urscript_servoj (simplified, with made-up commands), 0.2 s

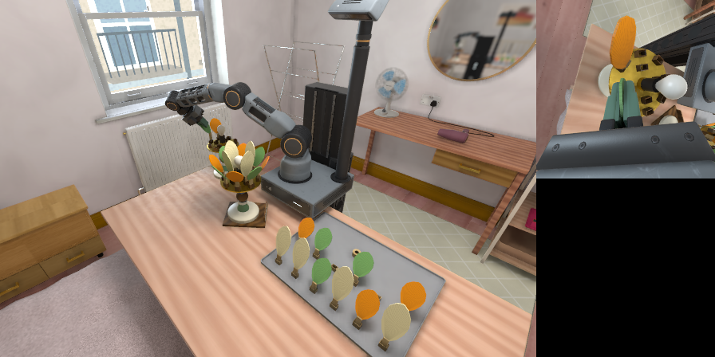R joints 65 51 54 -30 104 80, 195 -505 1077, -64 20 -74, -38 75 53, 2. Torso joints 533. Base. Camera 859 657 1573, -58 -61 -54, -72 70 -1
servoj([1.1330, 0.8870, 0.9412, -0.5307, 1.8213, 1.3949])
rq_move(249)
set_torso([0.533])
set_base([0.000, 0.000, 0.0000])

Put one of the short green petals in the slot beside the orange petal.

servoj([1.1330, 0.8942, 0.9545, -0.5278, 1.8027, 1.4056])
rq_move(247)
set_base([0.000, 0.000, -0.0004])
